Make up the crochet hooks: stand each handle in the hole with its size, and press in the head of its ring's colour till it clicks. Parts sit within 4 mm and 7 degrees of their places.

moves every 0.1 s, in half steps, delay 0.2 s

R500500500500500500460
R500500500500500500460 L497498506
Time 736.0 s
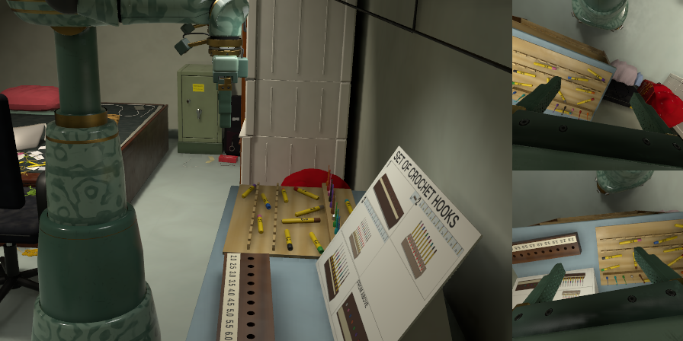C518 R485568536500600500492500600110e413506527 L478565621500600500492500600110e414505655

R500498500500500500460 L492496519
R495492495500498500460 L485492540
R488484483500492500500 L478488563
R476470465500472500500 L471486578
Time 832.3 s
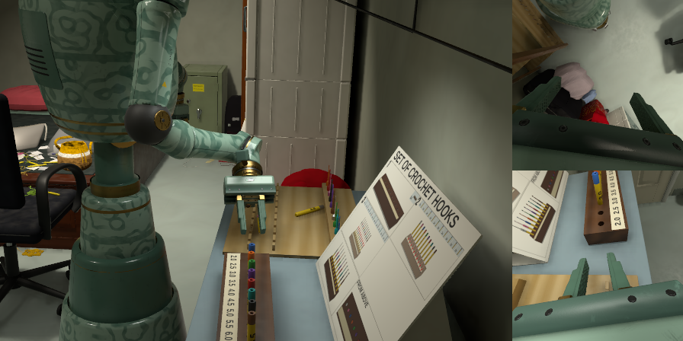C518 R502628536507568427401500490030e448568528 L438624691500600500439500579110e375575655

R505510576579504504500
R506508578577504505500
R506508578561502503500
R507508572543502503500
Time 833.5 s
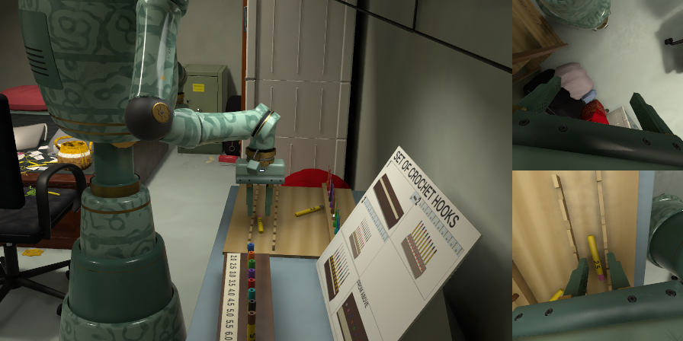C518 R504632565500600500400500496030e450563519 L438624691500600500439500579110e375575655

R500522502
R500524500
R500522500
R500516500
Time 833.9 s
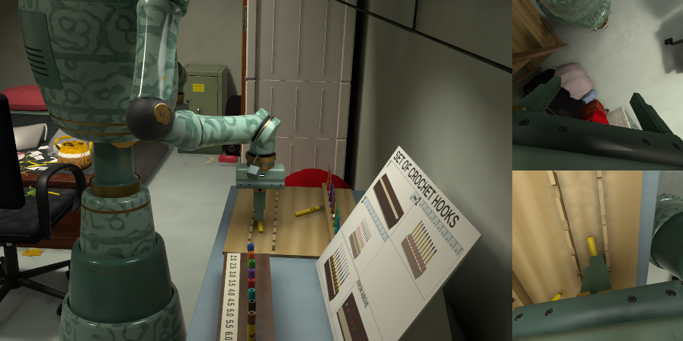C518 R505636566500600501400500496000e451564520 L438624691500600500439500579110e375575655

hold
hold
R506504499
R512504501
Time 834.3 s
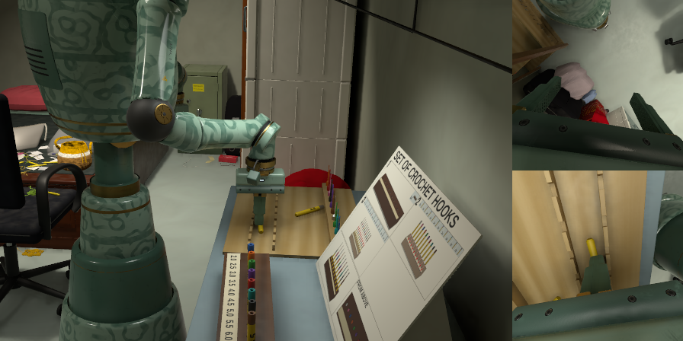C518 R505637566500600500400500496000e451564521 L438624691500600500439500579110e375575655

R518504500
R520504500
R520504500
R518504500
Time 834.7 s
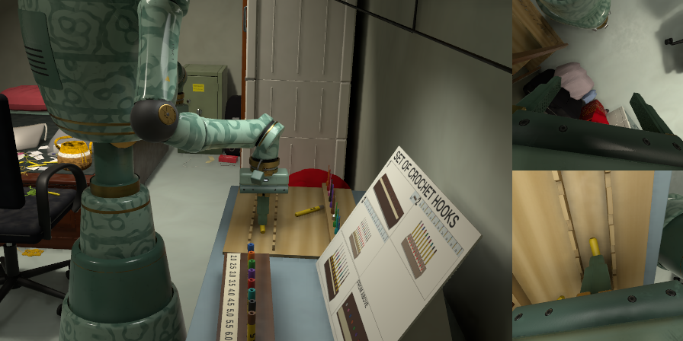C518 R508637566500600500400500496000e453565521 L438624691500600500439500579110e375575655

hold
R504502500498500500500
R500494498486500500500e498510518
R500484496471500497530
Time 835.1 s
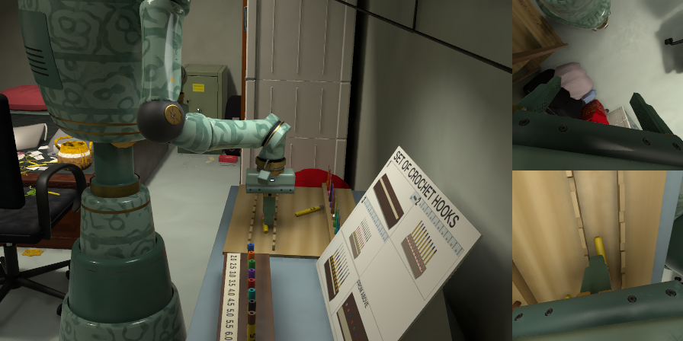C518 R510637566500600500400500496000e455565522 L438624691500600500439500579110e375575655

R497480506461500497500
R496484517453500498500
R495490525449502498500
R495492527449500498500
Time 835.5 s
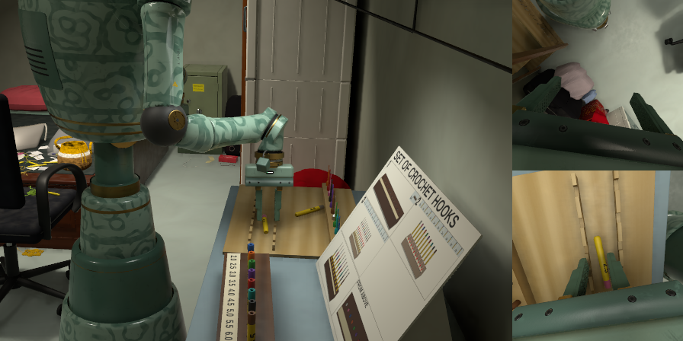C518 R510634567501597475400500496030e456570532 L438624691500600500439500579110e375575655

R495492527449500498500
R495492527453500498500
R495492523462500499500
R496492517474500499500
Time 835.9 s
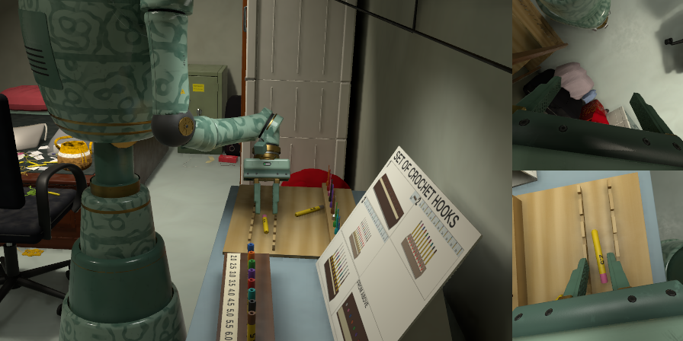C518 R509633572502582443400500497030e458575553 L438624691500600500439500579110e375575655

R499496508486500500500
hold
hold
hold
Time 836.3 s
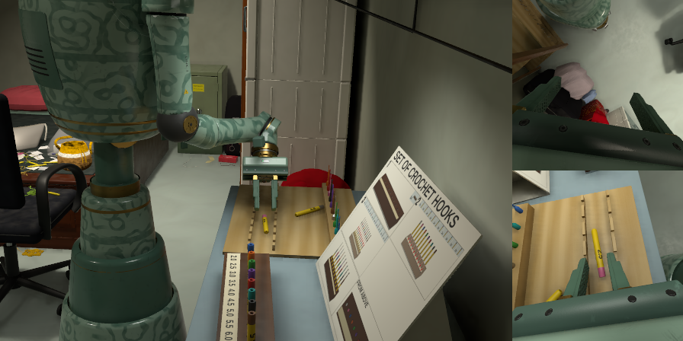C518 R508632574502574433400500496030e458575561 L438624691500600500439500579110e375575655

hold
hold
hold
hold
R498514500500500500487
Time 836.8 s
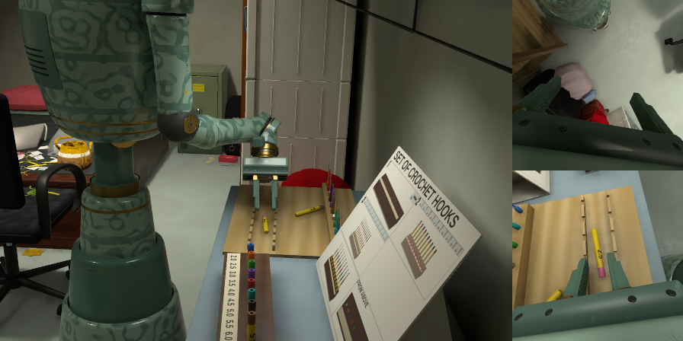C518 R508632574502574433400500496030e458575561 L438624691500600500439500579110e375575655

R498528500
R500532500
R502524500
R500514500
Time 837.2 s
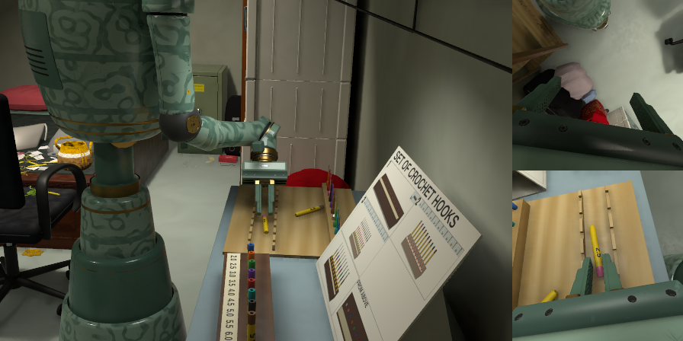C518 R508637574502574433400500496017e460575560 L438624691500600500439500579110e375575655

hold
hold
R500498500502500500483
hold
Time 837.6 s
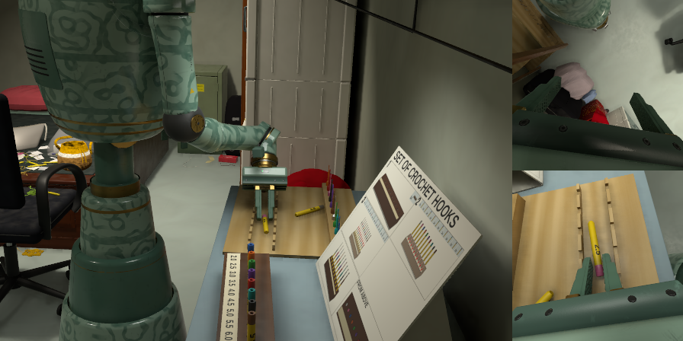C518 R508639575502574433400500496017e461575560 L438624691500600500439500579110e375575655

R500500500500500500500
hold
hold
hold
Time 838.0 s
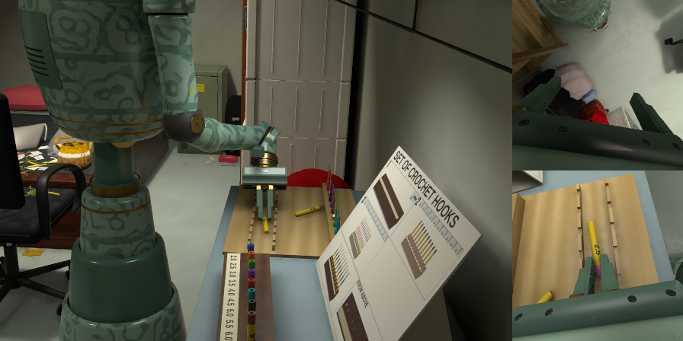C518 R508638575502574433400500496011e461575560 L438624691500600500439500579110e375575655

R500490498
R499478492
R497460472508496499500
R494448450518492502500
R493450424539482505500
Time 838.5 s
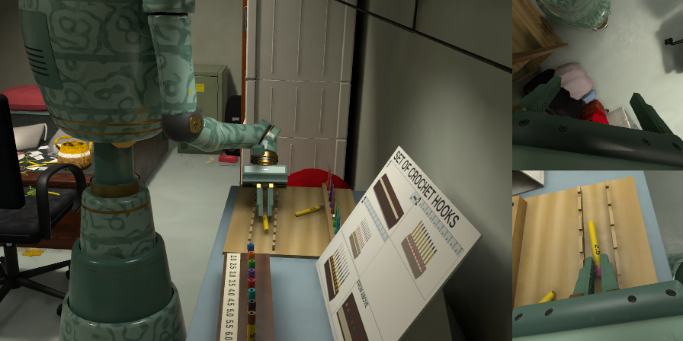C518 R508636574502575434400500496011e458575557 L438624691500600500439500579110e375575655

R491458410557474507500e480448303
R491464410570468512500e497410279
R490470421573466519500e500380299
R491472427574464525500e493372342
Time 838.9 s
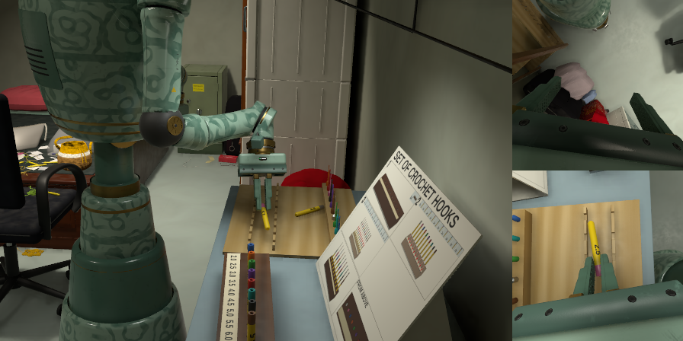C518 R506626558507592461402500482011e453565522 L438624691500600500439500579110e375575655

R491470429572464527500e488382385
R495470426570466530500e496406422
R497472424566468532500e520434451
R497472426563464537500e551458472
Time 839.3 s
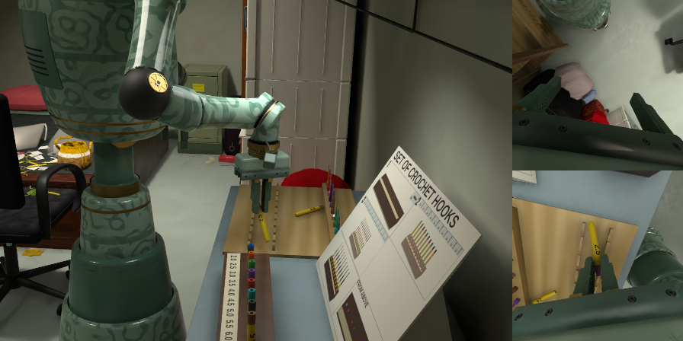C518 R504620543492599512410498457011e451542496 L438624691500600500439500579110e375575655

R496472432555454538500e581474488
R497476442540440533500
R496480450527430527500
R495482456515422520500
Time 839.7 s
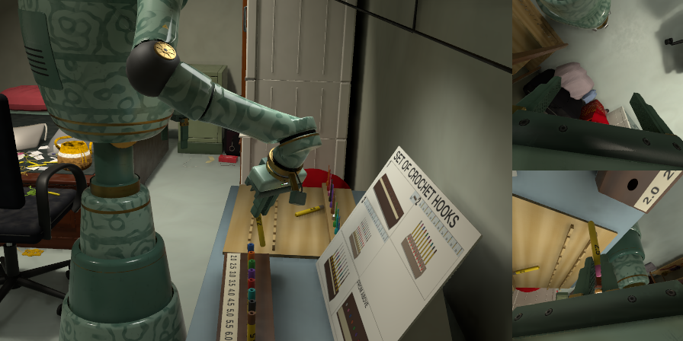C518 R504615527460581543426500433011e466535493 L438624691500600500439500579110e375575655

R495484462508418515500
R496488466503416512500
R496490468499418508500
R496488468499418504500
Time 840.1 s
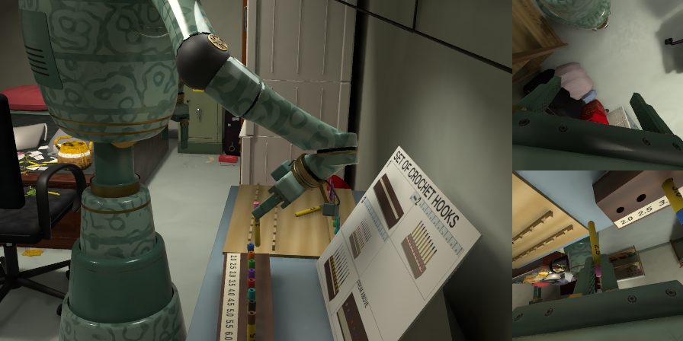C518 R503612519431569520473501404011e483533497 L438624691500600500439500579110e375575655

R496488466500418502500e510496503
R495488460500418502500e498500498
R495490456498420502500e489498493
R493494446498432502500e476498487
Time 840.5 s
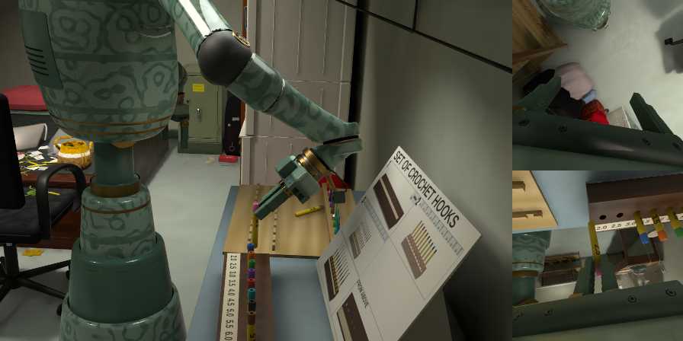C518 R502609512430567477532500405011e486532498 L438624691500600500439500579110e375575655

R493500442498446502500e464502484
R495506458498470500500
R498510480
R499508494500498500500
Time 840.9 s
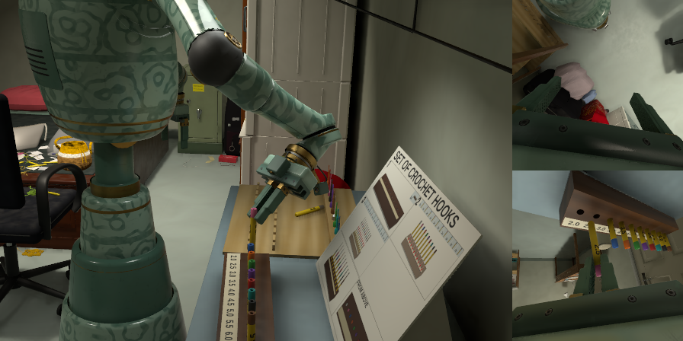C518 R501609501446566447570500429011e481532495 L438624691500600500439500579110e375575655

R500504500
hold
hold
R498506502
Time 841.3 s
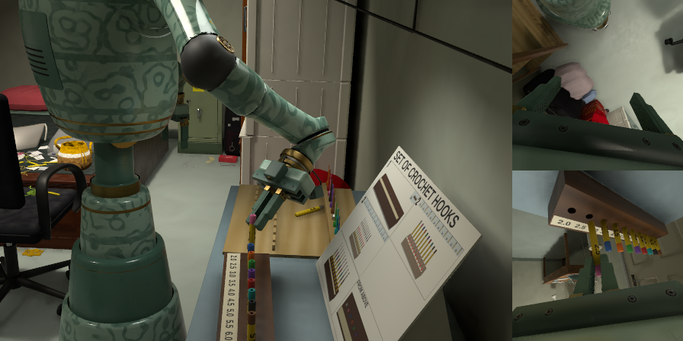C518 R501610500447566446572500430011e480534496 L438624691500600500439500579110e375575655

R498512502
R500520500
R500524500
R500534502
